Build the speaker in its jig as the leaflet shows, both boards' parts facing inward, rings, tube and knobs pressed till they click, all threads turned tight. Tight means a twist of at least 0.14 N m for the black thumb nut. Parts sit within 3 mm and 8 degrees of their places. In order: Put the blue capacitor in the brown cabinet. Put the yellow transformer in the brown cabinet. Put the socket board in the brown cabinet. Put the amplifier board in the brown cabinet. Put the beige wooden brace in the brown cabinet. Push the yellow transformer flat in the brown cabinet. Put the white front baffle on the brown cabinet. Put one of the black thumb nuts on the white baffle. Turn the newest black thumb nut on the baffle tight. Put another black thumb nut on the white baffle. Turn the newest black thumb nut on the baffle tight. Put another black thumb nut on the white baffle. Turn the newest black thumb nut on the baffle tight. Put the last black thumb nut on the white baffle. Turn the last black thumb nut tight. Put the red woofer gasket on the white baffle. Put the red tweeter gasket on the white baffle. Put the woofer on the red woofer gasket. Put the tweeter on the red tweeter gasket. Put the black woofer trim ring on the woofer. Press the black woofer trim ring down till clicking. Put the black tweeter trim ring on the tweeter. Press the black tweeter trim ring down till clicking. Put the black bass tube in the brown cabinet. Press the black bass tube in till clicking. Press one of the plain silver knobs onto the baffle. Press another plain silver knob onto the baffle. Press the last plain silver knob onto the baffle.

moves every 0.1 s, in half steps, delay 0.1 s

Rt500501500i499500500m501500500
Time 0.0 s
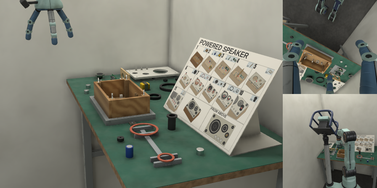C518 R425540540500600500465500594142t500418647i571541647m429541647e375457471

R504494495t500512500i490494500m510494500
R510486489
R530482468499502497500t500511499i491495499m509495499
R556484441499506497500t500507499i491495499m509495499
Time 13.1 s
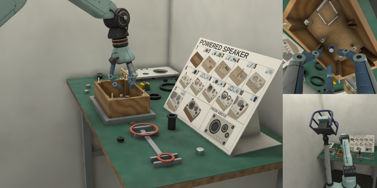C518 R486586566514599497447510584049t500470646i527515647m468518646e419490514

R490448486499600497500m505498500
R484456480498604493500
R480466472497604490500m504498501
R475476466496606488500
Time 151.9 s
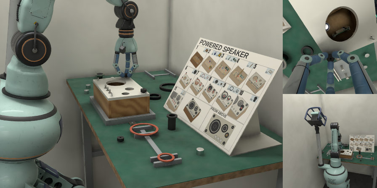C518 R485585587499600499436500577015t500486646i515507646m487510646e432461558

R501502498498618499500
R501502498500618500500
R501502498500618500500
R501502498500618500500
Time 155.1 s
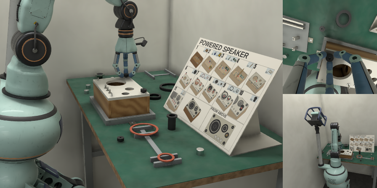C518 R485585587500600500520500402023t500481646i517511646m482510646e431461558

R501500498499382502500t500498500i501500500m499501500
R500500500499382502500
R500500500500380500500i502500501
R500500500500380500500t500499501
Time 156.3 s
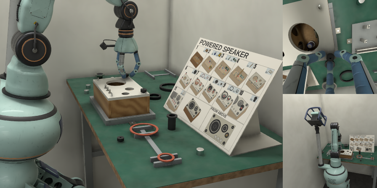C518 R485585587500600500524500597028t500478647i519511647m481511647e431461558

R500500500500382500500
R500500500500380500500
R500500500500382500500
R500500500500382500500
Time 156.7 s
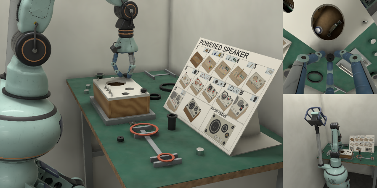C518 R485585587500600500439500579028t500478647i519511647m481511647e431461558

R500500500500382500500
R500500500500380500500
R500500500502390501500
R500500500502432501500
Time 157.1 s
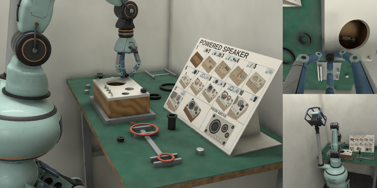C518 R485585587500600500400500492028t500478647i519511647m481511647e431461558

R500500500500474500500
hold
hold
R500500500500502500500t500506500i495497500m505497500
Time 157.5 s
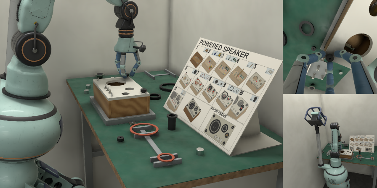C518 R485585587500600500404500472028t500478647i519511647m481511647e431461558

hold
Rt500506500i495497500m505497500
R500500500500508500500t500502499i497498498m504498498
R500500500500550500500t500505497i494497496m508495495
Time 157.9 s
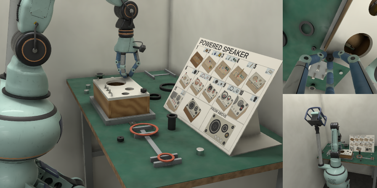C518 R485585587500600500404500473019t500483647i515508647m484510648e431461558

R500500500500596500500t500506496i492496495m509494494
R500500500500614500500t500507496i491496495m509493494
R500500500498620499500t500508496i489495495m511492494
R500498500498620499500t500510496i488494494m512491493
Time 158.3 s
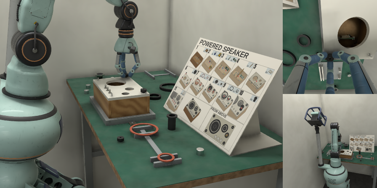C518 R485585587500600500409500541017t500484646i514507645m486509646e431461558

R500498500500620500500t500510495i487494493m513491492
R501498498500618500500m513491493
R501498498500616500500
R500498500500618500500
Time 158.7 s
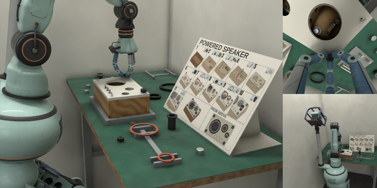C518 R485585587500600500465500594016t500485646i514508646m486509646e431461558

R500498500500620500500
R500498500500618500500
R500498500500618500500
R500498500500618500500
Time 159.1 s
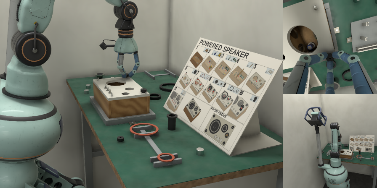C518 R485585587500600500561500580016t500484646i514507646m486509646e431461558

R500498500500618500500
R500498500500620500500
R500498500500618500500
R501498498500620500500
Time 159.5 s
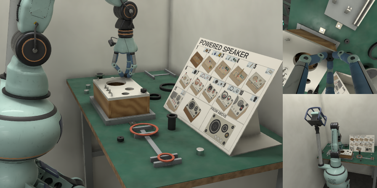C518 R485585587500600500600500503016t500484646i514507646m486509646e431461558

R501498498500620500500
R500498500500620500500m511491493
R500498500500618500500
R500498500500618500500
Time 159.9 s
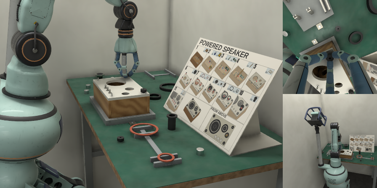C518 R485585587500600500565500424016t500484646i514507645m486508646e431461558

R500498500500620500500
R501498498500620500500
R501498498500618500500
R500498500500618500500
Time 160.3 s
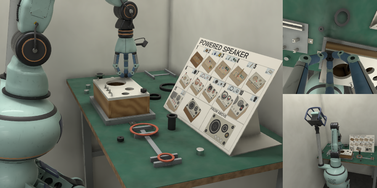C518 R485585587500600500481500402016t500484646i514507645m486508646e431461558

R500498500500610500500
R500498500500572500500
hold
Rt500509496i490496495m510493494
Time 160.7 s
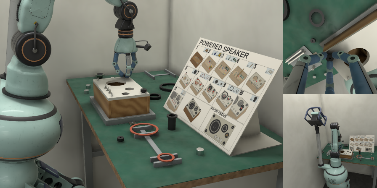C518 R485585587500600500426500432016t500484646i514507645m486508646e431461558

Rt500507497i492497497m508494496
hold
Ri492497496
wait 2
Rt500504498i496498498m504497497
R500498500500494500500t500501500i500500501m501500500
R500498500500452500500t500498500i502501500m498501500
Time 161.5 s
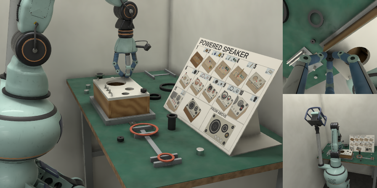C518 R485585587500600500426500433017t500483646i514507646m485508646e431461558

R500498500500406500500t500496500i503502500m497502500
R500500500500386500500
R500500500500384500500t500498500m498501500
R500500500500382500500i502501500m498501500
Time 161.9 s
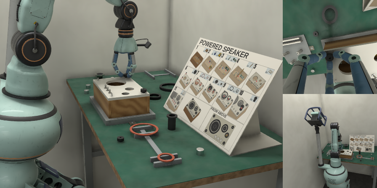C518 R485585587500600500485500401024t500480646i517509646m482510646e431461558

R500500500500380500500t500499500
R501500498500380500500
R501500498500382500500
R500500500500382500500
